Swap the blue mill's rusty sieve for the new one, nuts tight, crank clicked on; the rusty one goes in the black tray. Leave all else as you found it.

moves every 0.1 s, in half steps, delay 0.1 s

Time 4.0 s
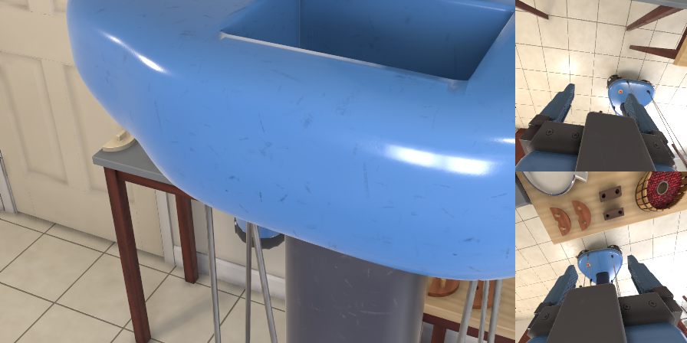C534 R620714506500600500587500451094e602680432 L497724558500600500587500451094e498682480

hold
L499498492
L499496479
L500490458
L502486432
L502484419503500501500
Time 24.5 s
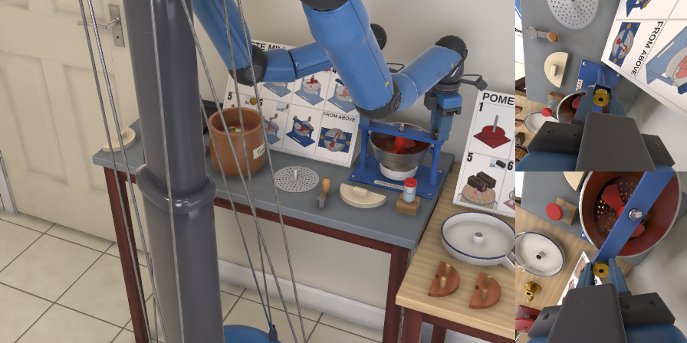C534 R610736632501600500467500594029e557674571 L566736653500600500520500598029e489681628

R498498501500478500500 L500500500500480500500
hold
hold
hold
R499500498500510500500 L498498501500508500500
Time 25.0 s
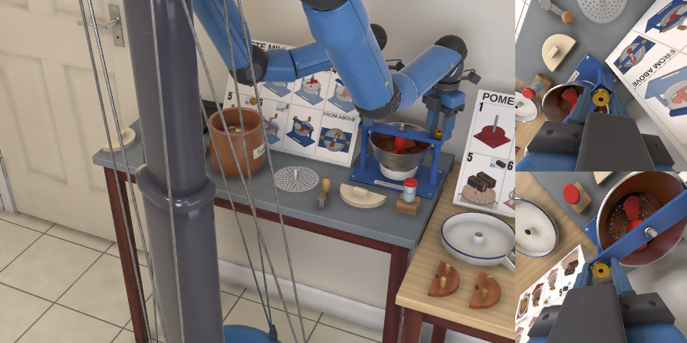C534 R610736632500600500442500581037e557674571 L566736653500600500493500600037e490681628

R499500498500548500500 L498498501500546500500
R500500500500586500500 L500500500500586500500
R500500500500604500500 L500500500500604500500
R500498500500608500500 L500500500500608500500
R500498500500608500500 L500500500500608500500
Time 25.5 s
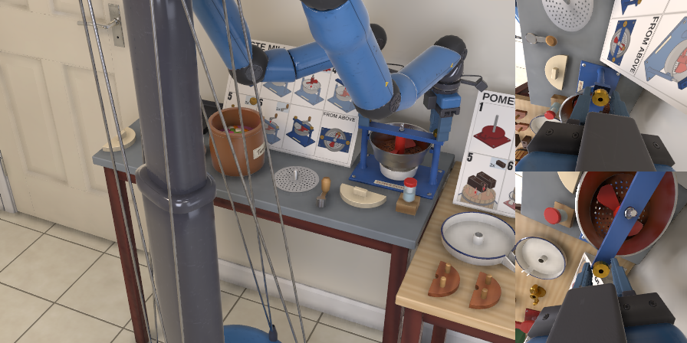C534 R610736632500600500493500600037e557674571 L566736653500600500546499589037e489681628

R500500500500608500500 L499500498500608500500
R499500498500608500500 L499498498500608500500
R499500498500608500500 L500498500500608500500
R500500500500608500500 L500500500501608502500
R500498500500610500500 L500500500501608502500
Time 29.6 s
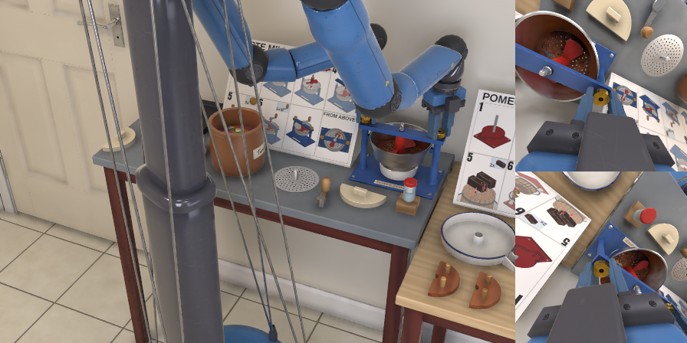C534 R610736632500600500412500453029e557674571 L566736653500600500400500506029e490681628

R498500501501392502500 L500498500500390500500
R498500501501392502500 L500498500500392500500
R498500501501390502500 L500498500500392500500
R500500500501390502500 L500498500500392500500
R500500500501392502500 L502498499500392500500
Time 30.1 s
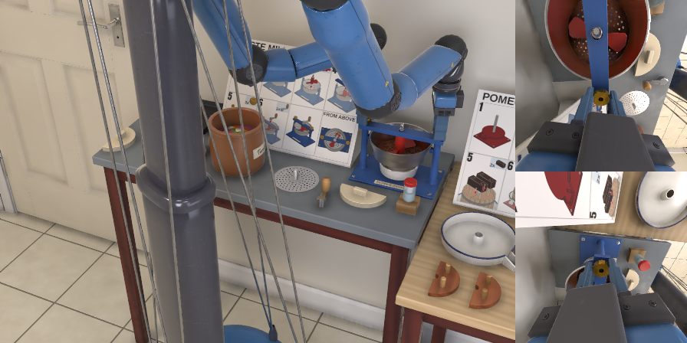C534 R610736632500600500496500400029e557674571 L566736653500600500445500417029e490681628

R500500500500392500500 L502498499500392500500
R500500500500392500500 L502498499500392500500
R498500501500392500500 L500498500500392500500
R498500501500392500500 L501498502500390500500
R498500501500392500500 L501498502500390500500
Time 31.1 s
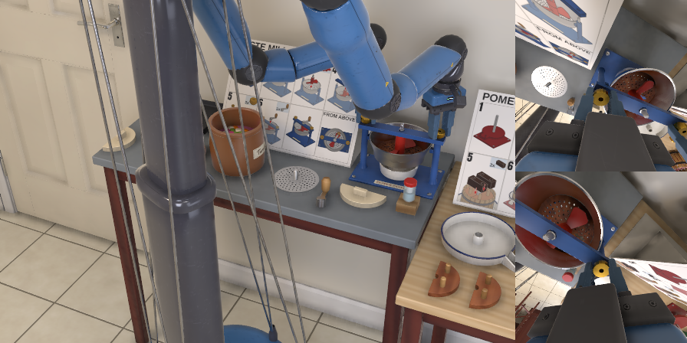C534 R610736632501600500590499544029e557674571 L566736652500600500600500491029e489681628

R498500501500392500500 L501498502500392500500
R498500501498392501500 L501498502500390500500
R498500501498392501500 L499498503500390500500
R498500501500392500500 L499498503500392500500
R498500501500390500500 L498498501500392500500
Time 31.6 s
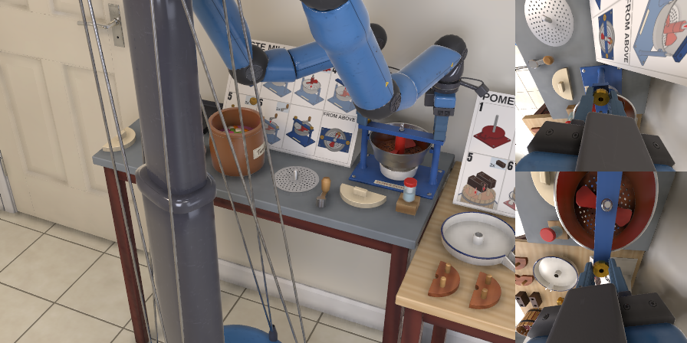C534 R610736632501600500518500598029e557674571 L566736653500600500566500575029e490681628

R498500501500398500510 L498498501500398500510
R498500501500438500508 L498498501500438500508
L498498501500478500500
R498500501498496501500
R500498500
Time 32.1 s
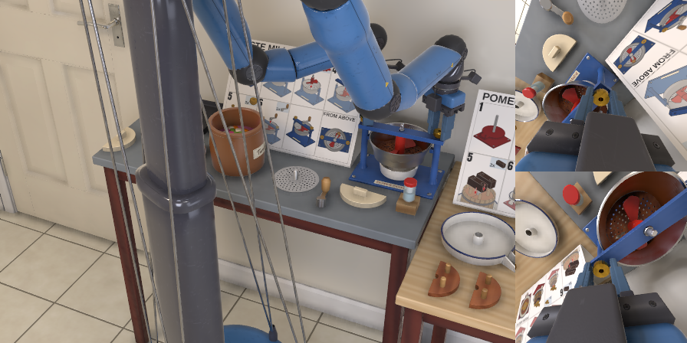C534 R609736632500600501442500582039e557674571 L566736653500600500492500600029e490681628

hold
hold
hold
R500500500500508500500 L500500500500508500500
R500500500500546500500 L500500500500548500500
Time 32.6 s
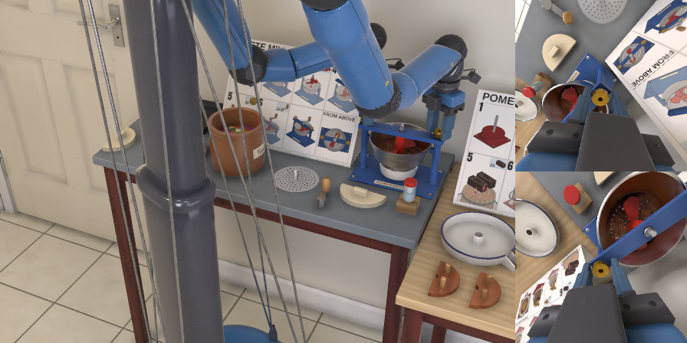C534 R609736632500600500442500581037e557674571 L566736653500600500492500600037e490681628

R500500500502588499500 L500500500500588500500
R499500498502606499500 L499500498500604500500
R499498498500608500500 L499500498500608500500
R500498500500608500500 L500498500500608500500
R500498500500608500500 L500498500500608500500
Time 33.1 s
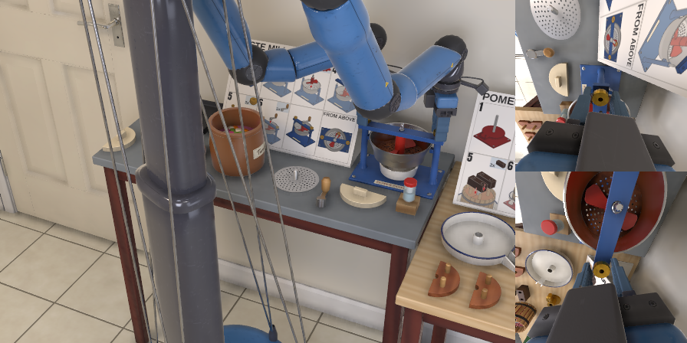C534 R610736632500600500514500599037e557674571 L566736653500600500563500577037e489681628

R500500500500608500500 L500500500500608500500
R500500500500608500500 L500500500500608500500
R498500501500608500500 L500500500500608500500
R498498501500608500500 L499498498500608500500
R500498500500608500500 L497498499500610500500
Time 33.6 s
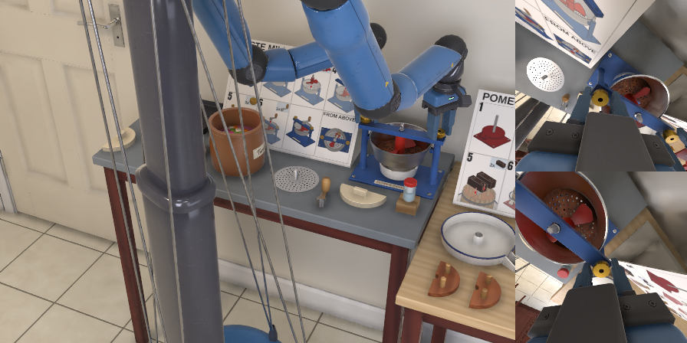C534 R610736632500600500592500539037e557674571 L566736653501600500599499486037e490681628

R500498500500608500500 L498500501501608502500
R500500500500608500500 L500500500501608502500
R500500500500608500500 L502500499500608500500
R499500498500610500500 L500500500500608500500
R499500498500610500500 L498500501500608500500
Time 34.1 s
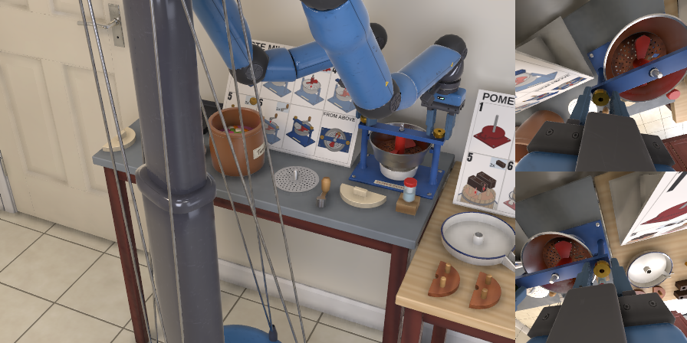C534 R610736632500600500580500440037e557674571 L566736653500600500538500407037e490681628

R500500500500608500500 L498498501500608500500
R500498500500608500500 L500498500500610500500
R500498500500608500500 L500500500500608500500
R500500500500608500500 L499500498500608500500
R500500500500608500500 L499500498500608500500
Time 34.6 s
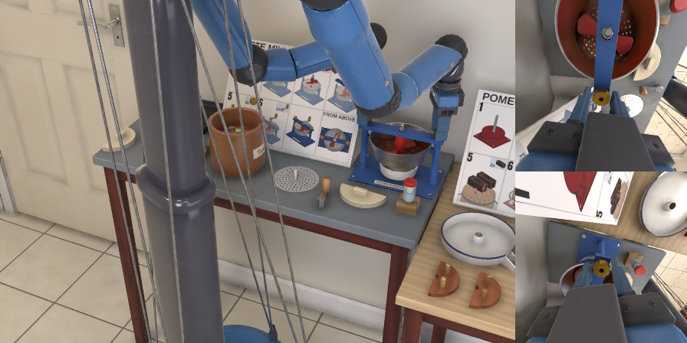C534 R610736632500600500489500401037e557674571 L566736653500600500440500420037e490681628

R497500499500608500500 L500498500500608500500
R497500499500608500500 L500498500500608500500
R500500500500608500500 L500500500500608500500
R500498500500608500500 L500500500500608500500
R500498500499608498500 L500500500500608500500
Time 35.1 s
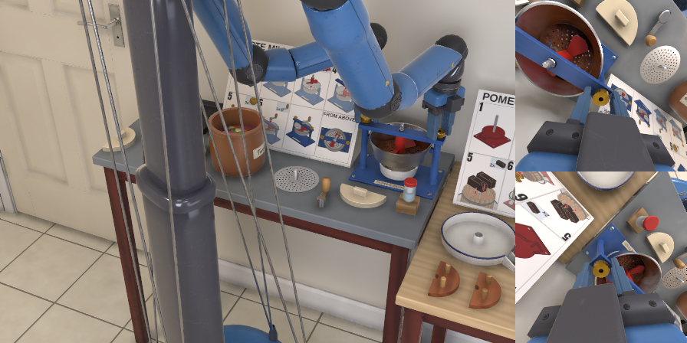C534 R609736632499600500409499459037e557674571 L566736653500600500401500511037e490681628

R500500500499608498500 L500498500500610500500
R500500500500600500500 L500498500500602500500
R500500500500562500500 L500500500500562500500
R500498500500522500500
hold
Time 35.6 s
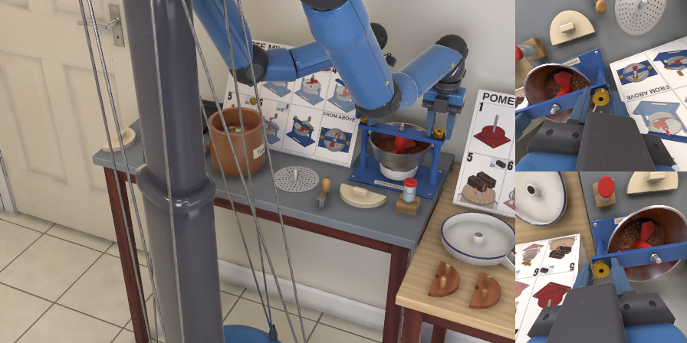C534 R610736632500600500409500542037e557674571 L566736653500600500444500583037e490681628

R500500500500500500463 L500498500499500498463
hold
L498500501500500500500
hold
hold
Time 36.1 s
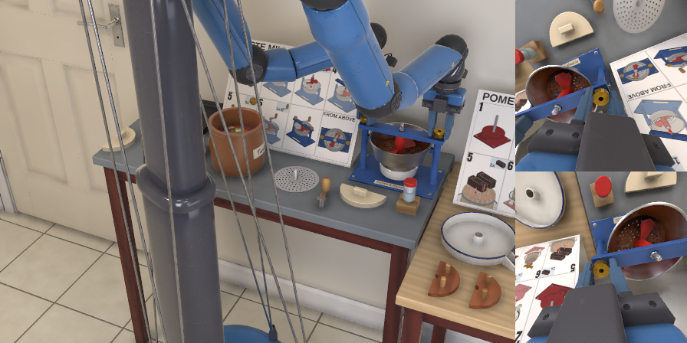C534 R610736632500600500411500546029e557674571 L566736653500600500448500585029e490681628

hold
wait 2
R497498499500454500500 L497500499500454500500
R497498499500408500500 L497500499500408500500
R497498499500392500500 L497500499500392500500
R497498499500392500500 L497500499500392500500
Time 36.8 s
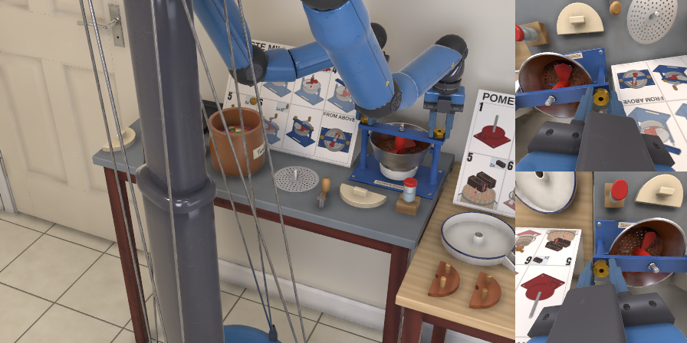C534 R610736632500600500401500513029e557674571 L566736653500600500422500562029e489681628

R500498500500392500500 L499500498500392500500
R500498500501392502500 L499500498500392500500
R500498500501392502500 L499500498500392500500
R500498500501392502500 L499500498498392501500
R500498500501392502500 L500500500498392501500
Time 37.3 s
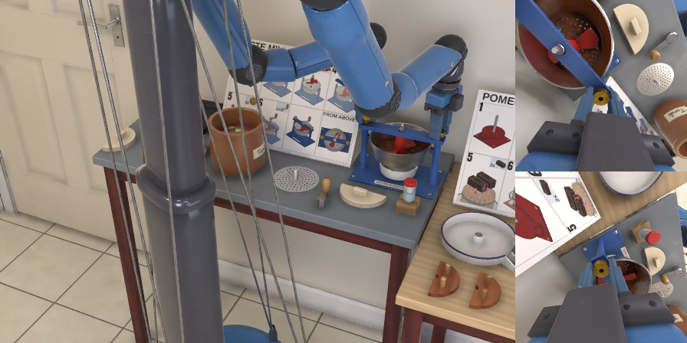C534 R609736632500600500438500421029e557674571 L566736653500600500406500465029e490681628

R500498500500390500500 L500500500500390500500
R500498500500392500500 L502500499500392500500
R500498500500392500500 L502500499500392500500
R500498500500392500500 L502500499500392500500
R500498500501392502500 L502500499500392500500
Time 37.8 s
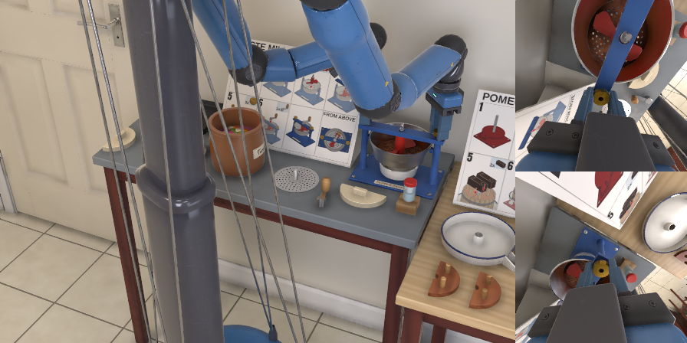C534 R609736632500600500536500407029e557674571 L565736653500600500483500401029e490681628

R500498500500390500500 L502500499500390500500
R501498502500390500500 L503500501500392500500
R501498502500392500500 L501500502500392500500
R499498503500392500500 L501500502500390500500
R499498503500392500500 L501500502500392500500
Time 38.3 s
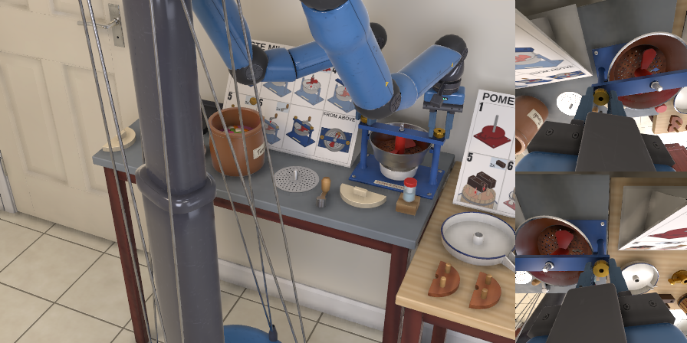C534 R610736631500600500596500474029e557674571 L565736652500600500569500427029e490681628

R498498501500392500500 L501500502500392500500
R498498501500392500500 L501500502500390500500
R498498501500390500500 L501500502500392500500
R498498501500390500500 L501500502500392500500
R498498501500392500500 L499500503502390499500
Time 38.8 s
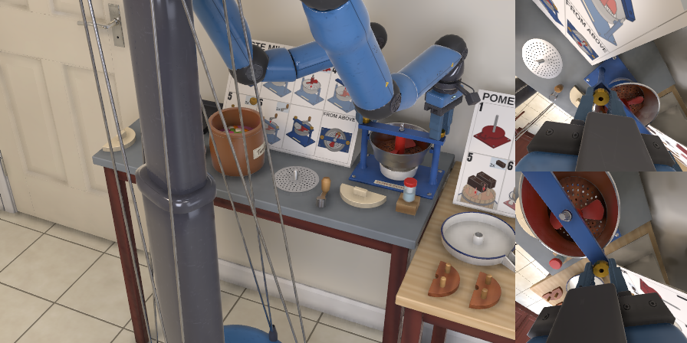C534 R610736632501600500564499577029e557674571 L566736652500600500595500532029e490681628

R498498501500392500500 L499500503502392499500
R498498501500392500500 L499500503500392500500
R498498501500392500500 L499500503500392500500
R498498501500400500510 L498500501500400500510
R498498501500438500508 L498500501500436500508
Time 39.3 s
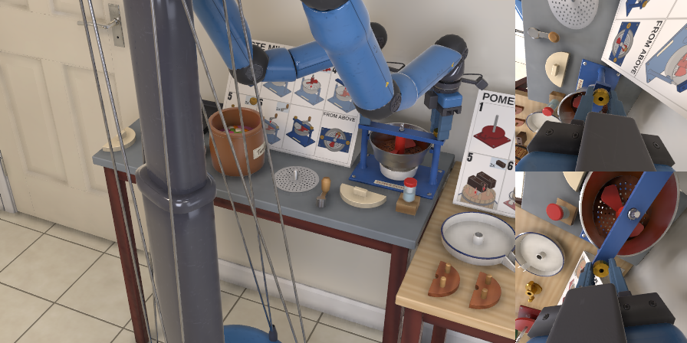C534 R610736632500600501467500594029e557674571 L566736653500600500521500598029e490681628

R498498501500478500500
hold
hold
L500498500500500500500
R499500498500508500500 L500498500500508500500
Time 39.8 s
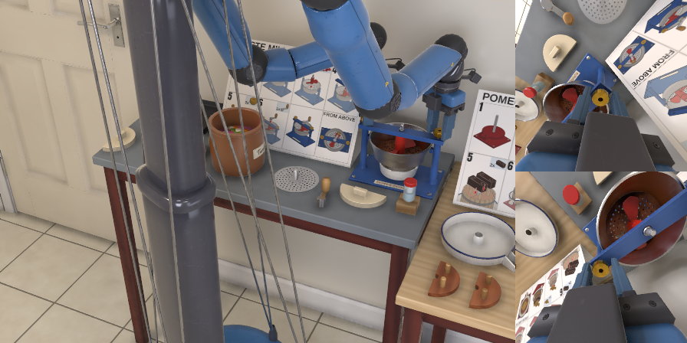C534 R610735632500600501442500582037e557674571 L566736653500600500493500600037e490681628

R499500498500546500500 L500500500500546500500
R500500500500586500500 L500500500500586500500
R500500500500604500500 L500500500500604500500
R500498500500608500500 L500498500500608500500
R500498500500608500500 L500498500500608500500
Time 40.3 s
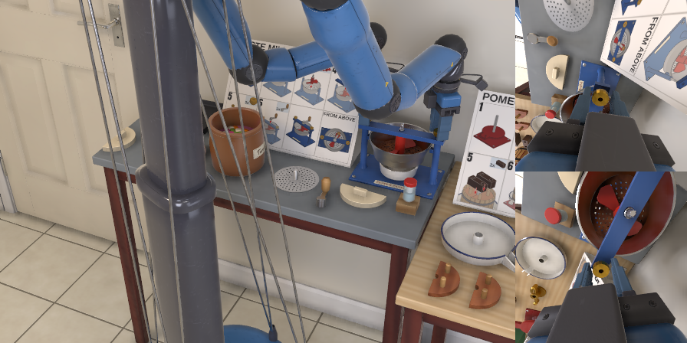C534 R609736632500600500493500600037e557674571 L566736653500600500546500589037e490681628

R500500500500608500500 L500500500500608500500
R500500500498608501500 L499500498500610500500
R499500498498610501500 L499500498500610500500
R499500498500610500500 L500500500500608500500
R499500498500608500500 L500500500500608500500
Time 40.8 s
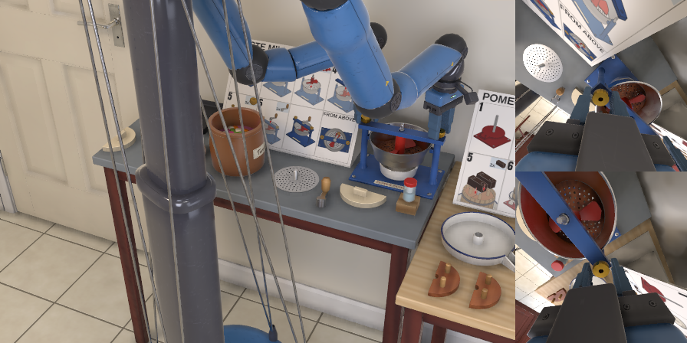C534 R610735632500600500576500565037e557674572 L566736653500600500599500516037e490681628

R500498500500608500500 L500498500500608500500
R500498500500608500500 L500498500500608500500
R498500501500608500500 L500498500500608500500
R498500501500608500500 L498500501500608500500
R500500500500608500500 L498500501500608500500
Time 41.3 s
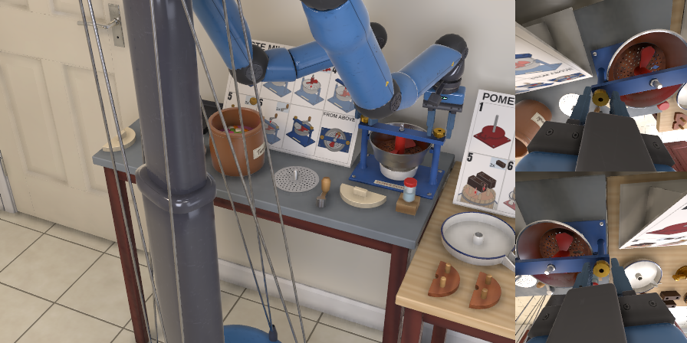C534 R610735632500600500591500458037e557674571 L566736653500600500556500417037e490681628

R500500500500608500500 L500500500500608500500
R500500500500608500500 L499498498500608500500
R499498498500608500500 L499500498500608500500
R499498498500608500500 L500500500500608500500
R500500500500608500500 L500500500500608500500
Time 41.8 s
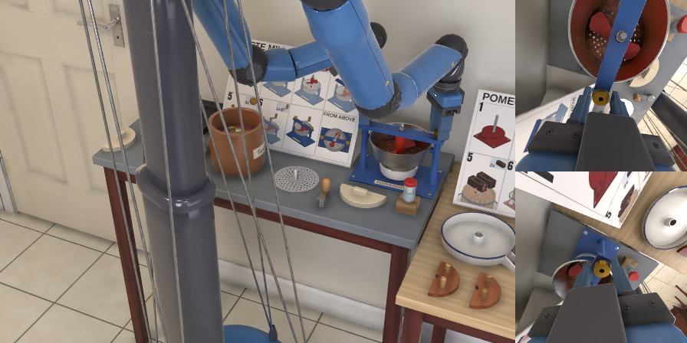C534 R610735632500600500510500401037e557674571 L566736653500600500457500410037e490681628

R500500500500608500500 L500498500500608500500
R500498500500608500500 L500498500500608500500
R498500501500608500500 L500500500500608500500
R498500501500608500500 L500500500500608500500
R500500500500608500500 L500500500500610500500
